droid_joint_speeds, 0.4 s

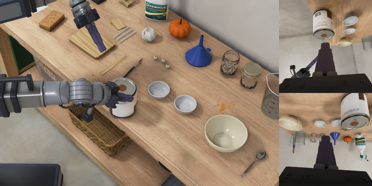R joints -5 12 46 32 -53 -46, 639 -17 217, 56 47 -68, -65 76 0, 0. L joints 25 2 17 46 -80 -80, 539 215 217, 46 -57 -68, 77 63 0, 0. Torso joints 770. Camera 658 -902 1283, 1 65 -76, 100 0 2

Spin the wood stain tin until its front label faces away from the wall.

[-0.01, 0.004, 0.004, -0.05, -0.02, 0.04, 1.00, -0.01, 0.002, 0.002, -0.04, 0.00, 0.02, 0.99, -0.100]
